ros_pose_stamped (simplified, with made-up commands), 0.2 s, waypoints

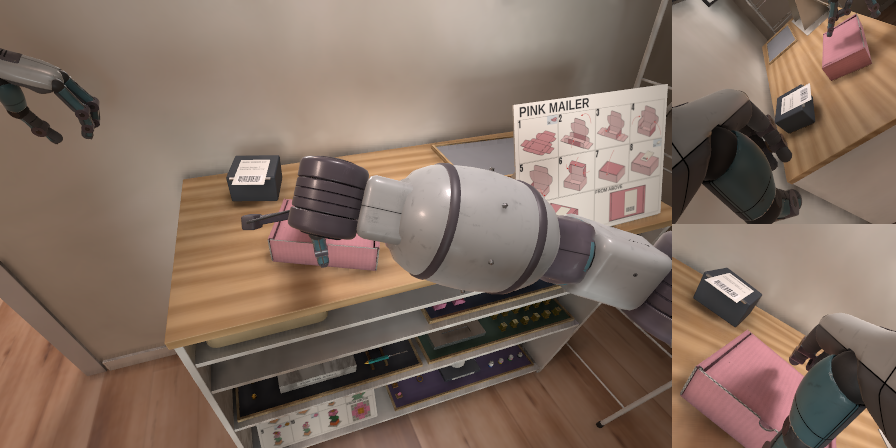R 695 67 101, 25 -2 -97, 96 12 25, 84, tips 21 -14 152, 21 128 153, 8 55 93. L 793 570 228, 17 -1 -99, -41 91 -8, 35, tips 21 -30 153, 30 -86 154, 6 -86 154. Base. Head 4 41. Camera 229 6 511, 75 5 -66, 7 -100 0
right_pose: {position: {x: 0.6946, y: 0.0666, z: 0.1006}, orientation: {x: 0.658, y: 0.742, z: 0.077, w: 0.103}}
right_gripper: {position: 0.0845}
right_thumb: {thumb_x: 0.0213, thumb_y: -0.0135, thumb_z: 0.1519}
right_index: {index_x: 0.0214, index_y: 0.1280, index_z: 0.1533}
right_middle: {middle_x: 0.0082, middle_y: 0.0547, middle_z: 0.0929}
left_pose: {position: {x: 0.7929, y: 0.5696, z: 0.2280}, orientation: {x: -0.212, y: 0.974, z: -0.024, w: 0.082}}
left_gripper: {position: 0.0354}
left_thumb: {thumb_x: 0.0215, thumb_y: -0.0301, thumb_z: 0.1527}
left_index: {index_x: 0.0297, index_y: -0.0860, index_z: 0.1544}
left_middle: {middle_x: 0.0060, middle_y: -0.0859, middle_z: 0.1542}
base: {forward: 0.0000, left: 0.0000, turn_left: 0.000}
head: {pan: 0.071, tilt: 0.715}

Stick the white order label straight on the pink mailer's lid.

right_pose: {position: {x: 0.6956, y: 0.0687, z: 0.1136}, orientation: {x: 0.658, y: 0.742, z: 0.080, w: 0.106}}
right_gripper: {position: 0.0804}
right_thumb: {thumb_x: 0.0213, thumb_y: -0.0075, thumb_z: 0.1539}
right_index: {index_x: 0.0214, index_y: 0.1260, index_z: 0.1543}
right_middle: {middle_x: 0.0088, middle_y: 0.0538, middle_z: 0.0935}
left_pose: {position: {x: 0.7929, y: 0.5695, z: 0.2279}, orientation: {x: -0.212, y: 0.974, z: -0.024, w: 0.082}}
left_gripper: {position: 0.0357}
left_thumb: {thumb_x: 0.0217, thumb_y: -0.0296, thumb_z: 0.1525}
left_index: {index_x: 0.0297, index_y: -0.0857, index_z: 0.1544}
left_middle: {middle_x: 0.0060, middle_y: -0.0863, middle_z: 0.1542}
base: {forward: 0.0002, left: 0.0001, turn_left: 0.000}
head: {pan: 0.073, tilt: 0.715}
